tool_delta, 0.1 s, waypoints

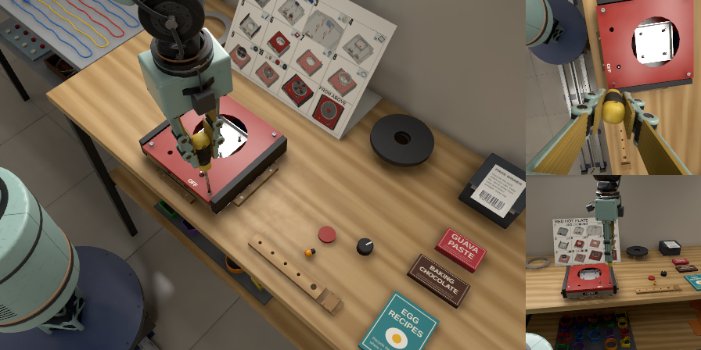R -117 729 532, 0 100 0, 85 0 53, 30. Base. Camera 947, 0 84 55, 100 0 0

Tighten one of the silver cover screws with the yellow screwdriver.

R501500502500500540490 B500500500
